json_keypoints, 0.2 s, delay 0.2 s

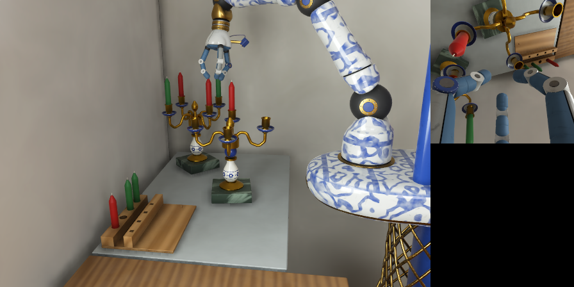R 540 -137 1206, 9 27 -96, 59 76 27, 36, tips 0 -26 146, 22 13 147, -23 13 146. Base. Camera 258 1178 1395, 21 -93 -30, -98 -21 -3
{"arm": {"points": [529.8, -169.0, 1321.0, 524.1, -158.2, 1198.4, 556.9, -115.5, 1213.4], "thumb": [0.0, -26.1, 146.3], "index": [22.3, 12.8, 146.6], "middle": [-22.5, 12.9, 146.2]}, "base": [0.0, 0.0, 0.000]}

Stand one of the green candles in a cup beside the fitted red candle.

{"arm": {"points": [586.9, -80.0, 1263.2, 592.3, -71.4, 1140.4, 636.4, -40.7, 1157.4], "thumb": [0.0, -25.7, 146.3], "index": [22.6, 12.8, 146.4], "middle": [-22.2, 12.8, 146.2]}}
